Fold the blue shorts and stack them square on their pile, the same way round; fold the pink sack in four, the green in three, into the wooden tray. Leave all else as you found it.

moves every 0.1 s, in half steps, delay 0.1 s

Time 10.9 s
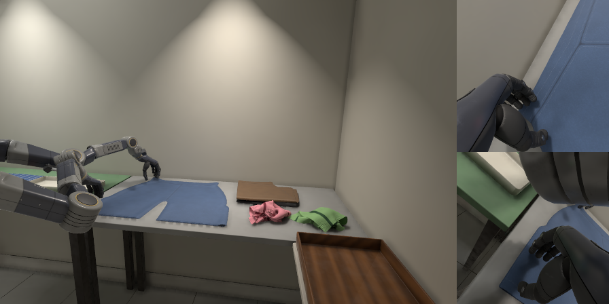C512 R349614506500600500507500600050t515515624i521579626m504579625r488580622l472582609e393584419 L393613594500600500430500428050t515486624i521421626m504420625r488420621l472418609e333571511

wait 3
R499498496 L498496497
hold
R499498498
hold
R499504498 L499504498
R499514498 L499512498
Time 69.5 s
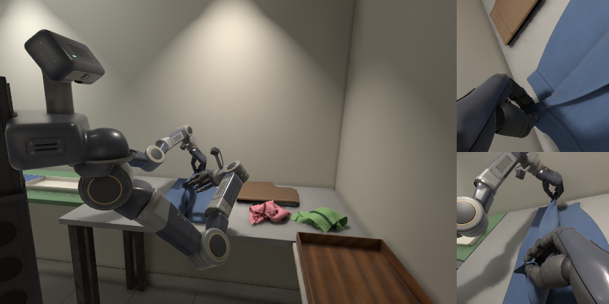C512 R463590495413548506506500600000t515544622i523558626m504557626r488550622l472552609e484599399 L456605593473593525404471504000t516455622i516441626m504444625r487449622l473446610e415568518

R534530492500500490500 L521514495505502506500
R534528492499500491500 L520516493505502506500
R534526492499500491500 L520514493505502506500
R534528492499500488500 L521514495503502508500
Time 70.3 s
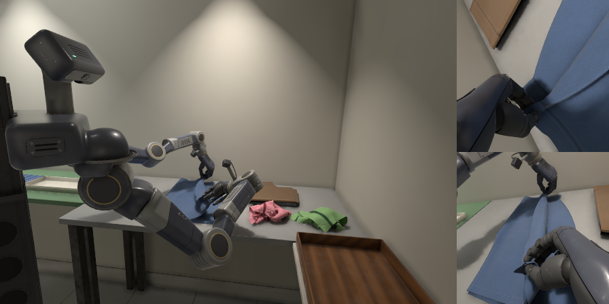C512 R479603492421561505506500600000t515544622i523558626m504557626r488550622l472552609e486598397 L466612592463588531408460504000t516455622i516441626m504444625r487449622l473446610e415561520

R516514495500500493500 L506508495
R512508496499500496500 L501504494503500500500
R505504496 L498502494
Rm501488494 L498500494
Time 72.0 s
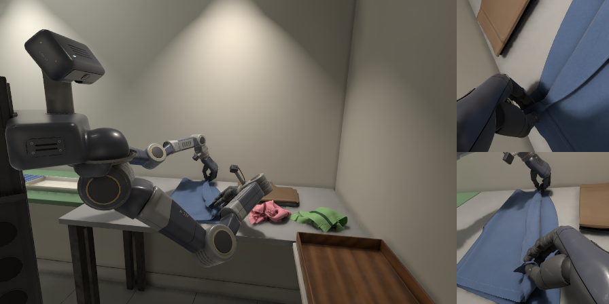C512 R489608490426567506507500600000t515544622i524558626m505557626r488550622l472552609e489595397 L471614592474591532405471505000t516455622i516441626m504444625r487449622l473446610e417567517

R504498495t501505498i497493497m500498498r500506500l500506500 L502498496499500496500t500498499i504509497m500501499r500493500l500495500
R502498496t501491502i498502499m500504500r500511500l500509500 L502496496499500496500t498511502i503499499m500496500r500492499l500492500
R500498497t502490502i500501499m500502499r500508499 L500496497499500496500t496512502i500499499r500493500l500493500
R500498497t502487502i500506500m500506500r500508499l501507500 L502496496500500497500t497515502i500494500m500492501r500493500l500492500
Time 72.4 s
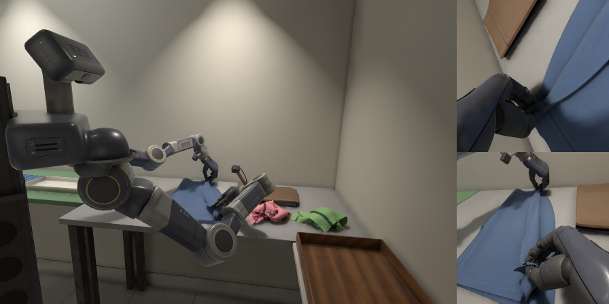C512 R490608490426567506507499600005t514539623i521559625m504559625r487559622l472559609e489594396 L472614591477592531404474505004t516461623i521442625m504442625r488442621l473440610e417567517

R502498496t500492501i500504500m500503500r500503500 L502496496502500496500t499508501m500495500
Rt500494500i500506500m500505500r500505500l500507500 L502496496501500494500t500505500i500495500m500495500r500494500l500494500
R500496497t500498500i500503500 L502496496499500496500i500496500m500497500
R500496497t500496500i500505500m500505500r500505500l500506500 L502496499499500496500t500504500i500496500m500496500r500495500l500496500
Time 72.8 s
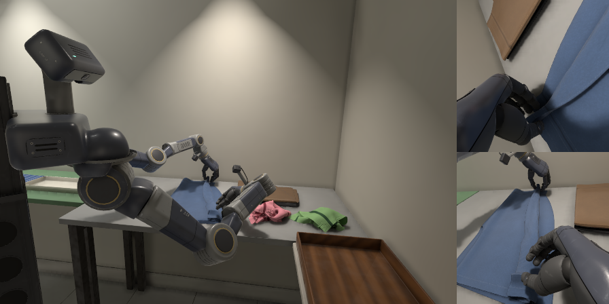C512 R491608489426567506507499600022t515528625i521565625m504565625r487565621l472567609e489594396 L473613591480593532403478505022t515472624i521435625m504435625r487434621l473432610e417568516

R502498496i500503500 L502496499i500496500m500496500r500496500l500496500
Rt500495500i500505500m500505500r500505500l500504500 L500496497500500497500t500505500i500496500m500496500r500496500l500496500
R500498497t500497500i500503500m500503500r500503500 L502496496499500496500i500496500m500496500r500496500l500496500
R500498497t500495500i500504500m500505500r500505500l500505500 L502498496499500496500t500504500i500496500m500496500r500496500l500496500
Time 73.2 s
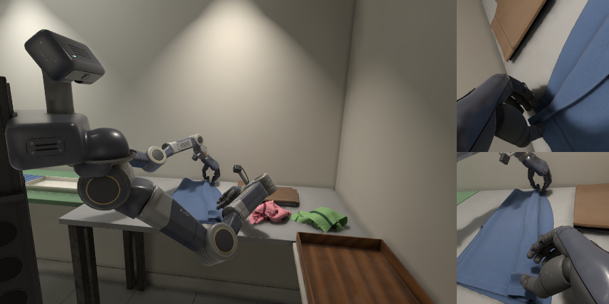C512 R491607489426567506507500600030t515524625i521570625m504570625r487570621l472572609e489594396 L474613591482593532402480505031t515476624i521430625m504430625r487430622l473428610e417568516

R502496496t500497500m500503500r500503500l500503500 L500494497499500496500t500504500i500496500m500496500r500496500l500496500
R502488496499500496500t500496500i500503500m500503500r500503500l500503500 L501488494498500494500
R503478498499500488500t500498500 L500482493495500494500
R503464498499500481500 L499472491493498490500
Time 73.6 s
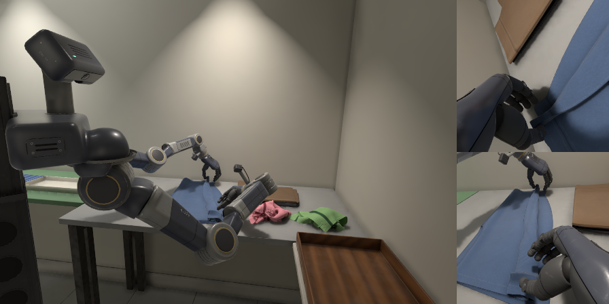C512 R492606489428569505507500600038t515520625i521573625m504574625r487574622l472576609e490593396 L475612591486594530401484506039t514480624i521426625m504426625r487425622l473424610e417569515

R503454498498500477500 L500462490489498488500
R505448496498500474500 L502456486488498487500e506476505
R505448496498500474500 L501456487487498485500
R505454496498500477500e522462499 L502464489488500487500
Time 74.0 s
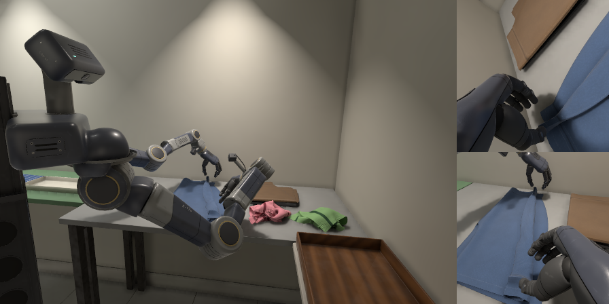C512 R494596488441581505507500600039t515520625i521574625m504574625r487575622l472576609e494587396 L476604588495597522400493505040t514480624i521426625m504426625r487425622l473423610e418565515

R503466498497500482500 L500470493491500491500
R502482499499500491500 L498484494496500495500
R499494498500500497500
R499498498
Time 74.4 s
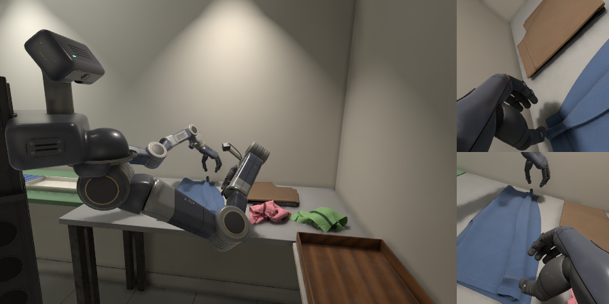C512 R495591488450587503507500600039t515520625i521574625m504574625r487575622l472576609e497582395 L477599587501598517400500505040t514480624i521426625m504426625r487425622l473423610e418564516

hold
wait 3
L496500498
hold
hold
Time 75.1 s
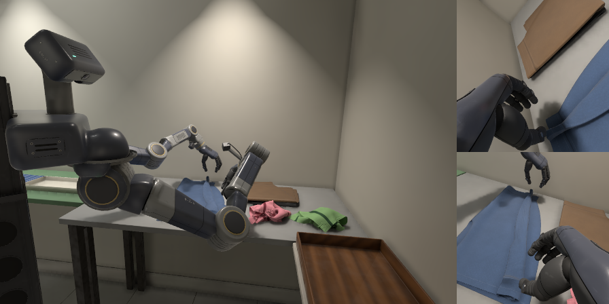C512 R495591488450587504507500600039t515520625i521574625m504574625r487575622l472576609e497582395 L477599587501598517400500505040t514480624i521426625m504426625r487425622l473423610e418564516

hold
R497496500 L498494497
R497488500e500488503 L498486497e496484505
R499476498e500474503 L499474498e496470505
R499464498e500464503 L496464498e496460505
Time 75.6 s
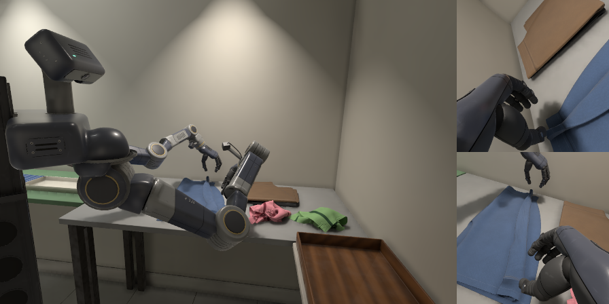C512 R495589488450587504507500600039t515520625i521574625m504574625r487575622l472576609e497580395 L477597587501598517400500505040t514480624i521426625m504426625r487425622l473423610e418561516

R498454497e501456502 L496456498e498452504
R499446498e502450503 L498446497e499446506
R499446498e504450505 L498444497e498446507
R497448500e501452504 L498448497e498450507
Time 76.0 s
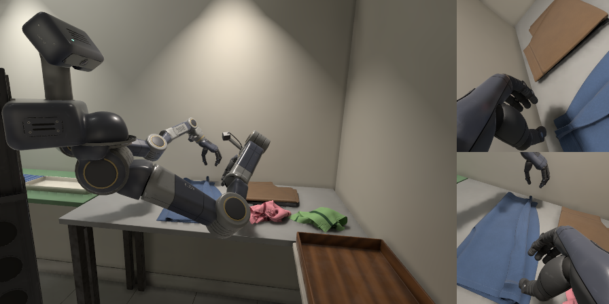C512 R495578488450587504507500600039t515520625i521574625m504574625r487575622l472576609e497569396 L477587587501598517400500505040t514480624i521426625m504426625r487425622l473423610e419551516

R497454500e501456504 L499454498e496452505
R499458498e500458503 L499456498e496454505
R499458498e501458502 L496458498e496454505
R499458498e501458502 L496458498e498454504
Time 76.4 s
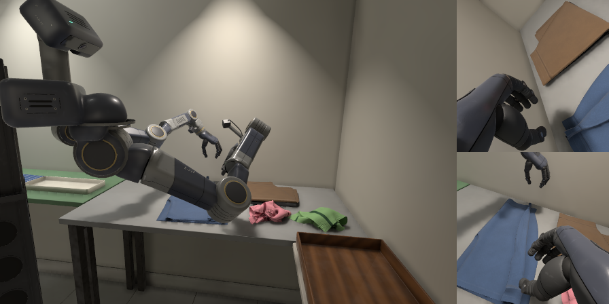C512 R495569488450587504507500600039t515520625i521574625m504574625r487575622l472576609e497560396 L477577587501598517400500505040t514480624i521426625m504426625r487425622l473423610e418541516

R498458497e501458502 L498458497e498456504
R498460497e500458503 L499458496e498456504
R497456500e500456503 L498456497e496454505
R497454500e501456504 L498454497e496452505
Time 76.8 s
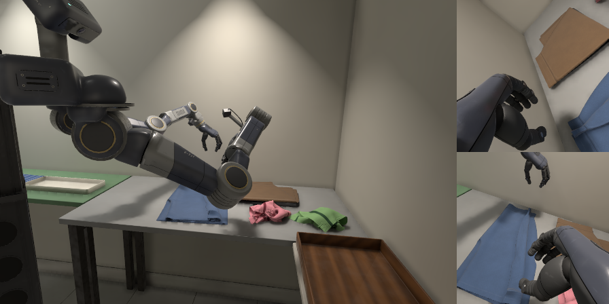C512 R495560488450587504507500600040t515520625i521574625m504574625r487575622l472576609e497551396 L477568587501598517400500505040t514480624i521426625m504426625r487425622l473423610e418532516

R499456498e500456503 L496458498e498452504
R499460498e500458503 L498460497e498454504
R499466498e498462501 L498466497e496458505
R499478498e498472501 L498476497e496468505
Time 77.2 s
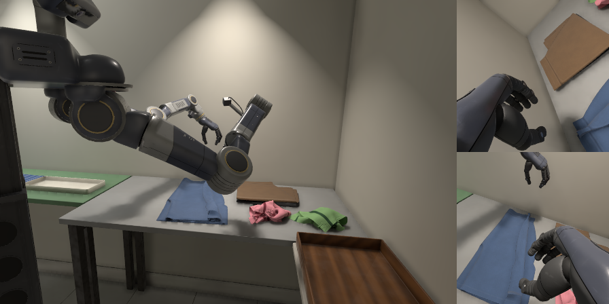C512 R495550488450587504507500600040t515520625i521574625m504574625r487575622l472576609e497542395 L477559587501598517400500505040t514480624i521426625m504426625r487425622l473423610e418523516

R499490498 L496488498
R497496500
hold
hold
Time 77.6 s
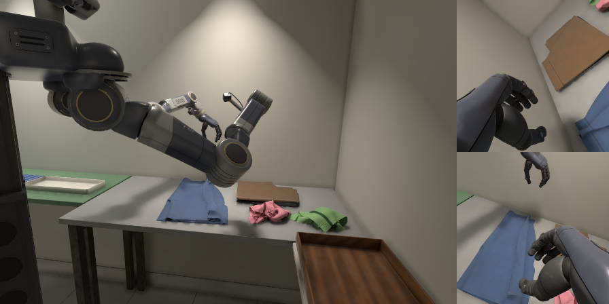C512 R495549488450587504507500600040t515520625i521574625m504574625r487575622l472576609e497540395 L477557587501598517400500505040t514480624i521426625m504426625r487425622l473423610e418522516

hold
hold
L494500499498498501500
L486508505498494501500
L472518513498488501500
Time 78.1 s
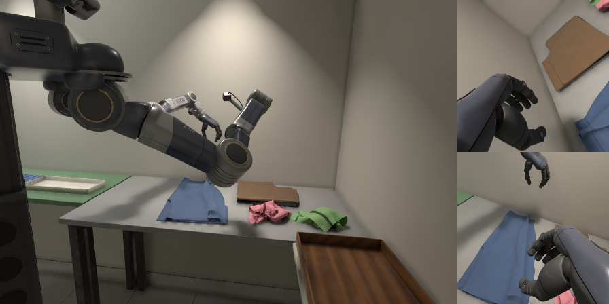C512 R495548488450587504507500600040t515520625i521574625m504574625r487575622l472576609e497540395 L476557587500599517400499504040t514480624i521426625m504426625r487425622l473423610e418522516

L457530516498484504500e485532506
L444538521499478506500e479546505
L434544521499472506500e477556502
L427546519499470506500e472562498
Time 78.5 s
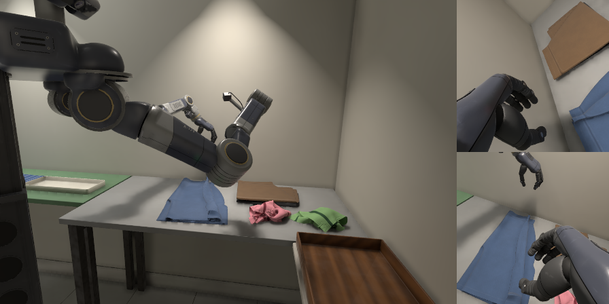C512 R495548488450587504507500600040t515520625i521574625m504574625r487575622l472576609e497540395 L464566592494599515401496487040t514481624i521426625m504426625r487425622l473423610e414533516

L423548514499470506500e464568494
L425546503501470504500e457574489
L431542491502472503500e451578481
L441540476504476502500e448576476
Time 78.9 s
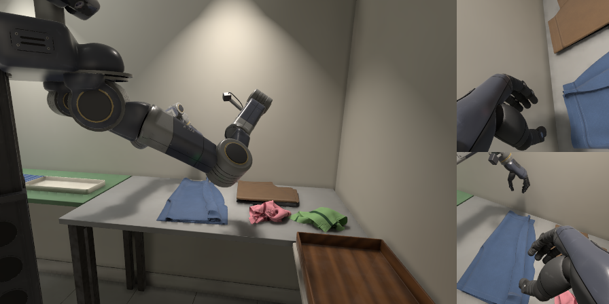C512 R495548488450587504507500600040t515520625i521574625m504574625r487575622l472576609e497540395 L450575594488598513406493467040t514481624i521426625m504426625r487425622l473423610e405549512

L453538460503480500500e445574469
L468536442502486499500e441570464
L480534425499490496500e440566459
L491530413496494495500e443558455
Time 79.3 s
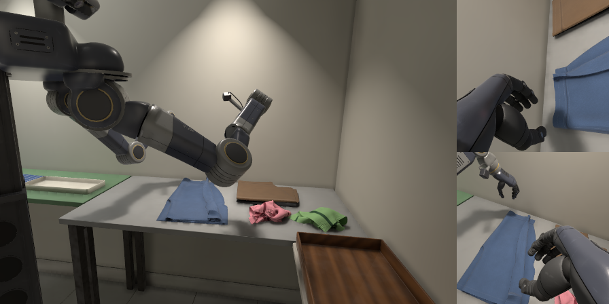C512 R495548488450587504507500600040t515520625i521574625m504574625r487575622l472576609e497540395 L441583584487598514411494455040t514481624i521426625m504426625r487425622l473423610e392566504

L499528404495498494500e446548453
L504524398491502491500e447540452
L508520395489504491500e453534455
L508516400489506491500e459528458
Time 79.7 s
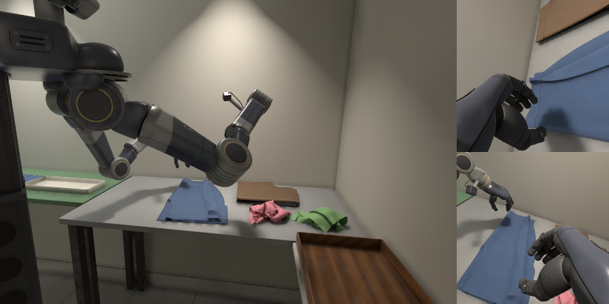C512 R495548488450587504507500600040t515520625i521574625m504574625r487575622l472576609e497540395 L442589562492599509411497454040t514481624i521426625m504426625r487425622l473423610e380575492

L507512408489506491500e466520463
L505506422490504493500e473514470
L505502439491504494500e482508479
L503500460495504496500e489504488
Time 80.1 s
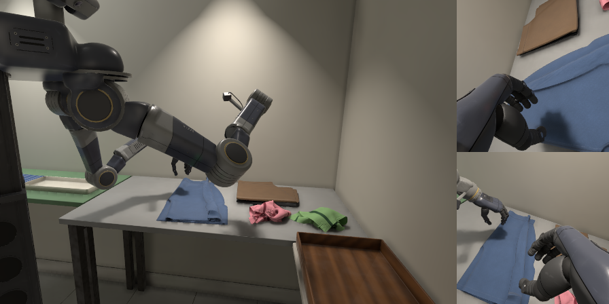C512 R495548488450587504507500600040t515520625i521574625m504574625r487575622l472576609e497540396 L444592543499600502409500458040t514481624i521426625m504426625r487425622l473423610e374579485

L500500483
L498500494
hold
hold
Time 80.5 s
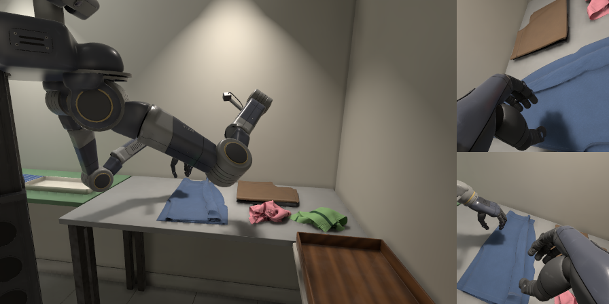C512 R495548488450587504507500600040t515520625i521574625m504574625r487575622l472576609e497540396 L444592539500600500409500459040t514481624i521426625m504426625r487425622l473423610e373580484

hold
hold
L498498501
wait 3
B501498503
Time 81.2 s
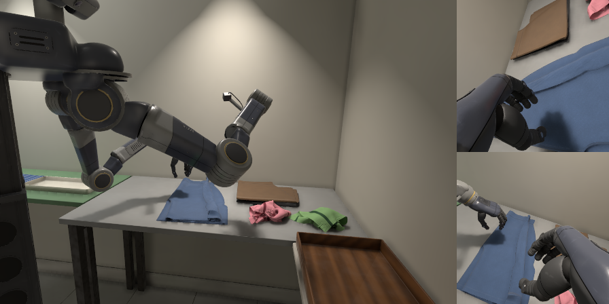C512 R495548488450587504507500600040t515520625i521574625m504574625r487575622l472576609e497540396 L444592540500600500409500459040t514481624i521426625m504426625r487425622l473423610e373580484

B504491510
B508482521
B513473533
L506498495500500500500 B517465544
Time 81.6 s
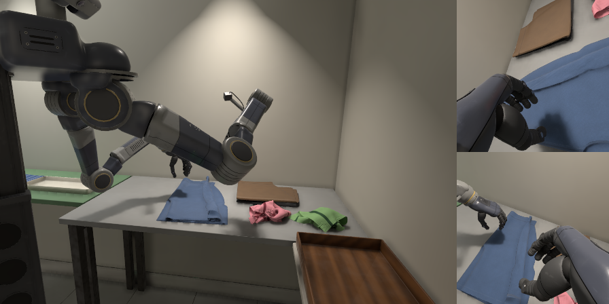C512 R497548492450587501501500600040t515520625i521574625m504574625r487575622l472576609e504540399 L443592540500600500411500454040t514481624i521426625m504426625r487425622l473423610e376579480

B521457553
L502500499 B525451560
B528447566
B529444571
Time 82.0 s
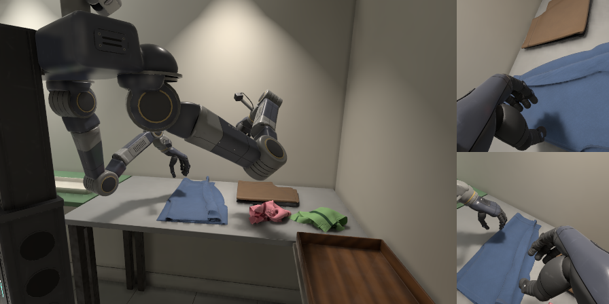C512 R503548502451587492483500599040t515520625i521574625m504574625r487575622l472576609e527540413 L442592541500600500421500439040t514481624i521426625m504426625r487425622l473423610e386579470

B530442574
B531441575
B531441573
B530443571
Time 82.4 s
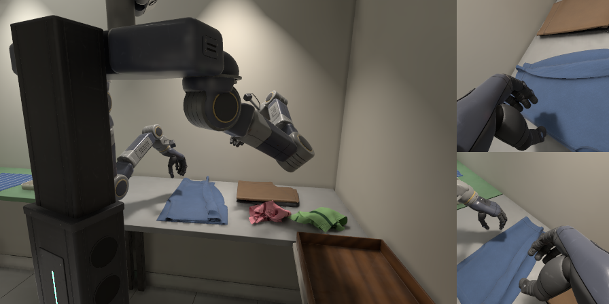C512 R508548519455587480459500591040t515520625i521574625m504574625r487575622l472576609e550540435 L439592541500600500439500421040t514481624i521426625m504426625r487425622l473423610e400579459

B528447567
B525452561
B521458552
B517465544
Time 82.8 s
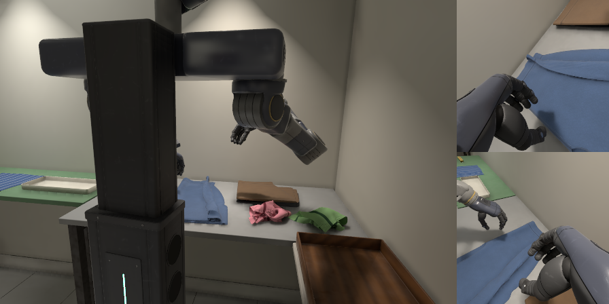C512 R509548531458587473445500583040t515520625i521574625m504574625r487575622l472576609e566540458 L437592541500600500453500412040t514481624i521426625m504426625r487425622l473423610e414580453

B513473534
B509482523
B504491511
hold
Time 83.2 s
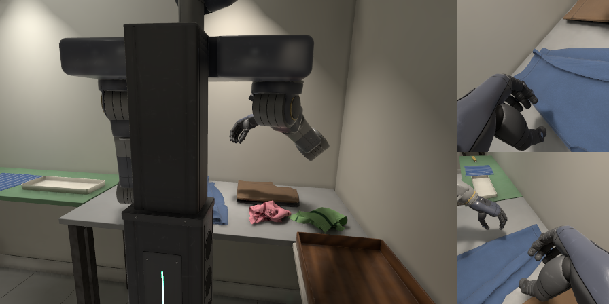C512 R508548536460587469439500579040t515520625i521574625m504574625r487575622l472576609e570540468 L436592540500600500460500409040t514481624i521426625m504426625r487425622l473423610e419580451

hold
hold
R502500499
hold
